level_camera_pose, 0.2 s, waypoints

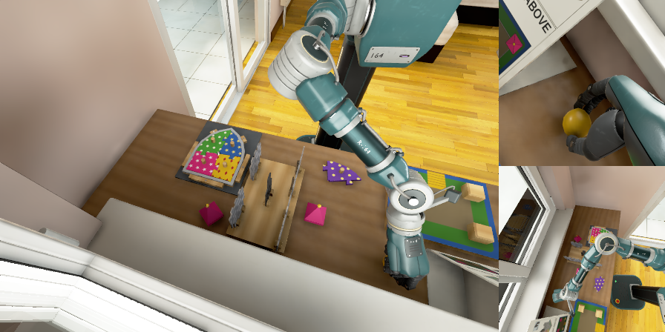R 321 618 105, 0 100 0, 17 0 -99, 37, tips 15 19 124, 24 70 125, 7 72 125, -9 40 61, -20 39 55. Base. Camera 669, -4 84 54, 100 5 0
R580655276500600500517500401037t500500500i500500500m500500500r500500500l500500500 B500500500

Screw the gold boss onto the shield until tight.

R572646283501600500524500403022t501518496i499490498m500492498r500500497l500500498
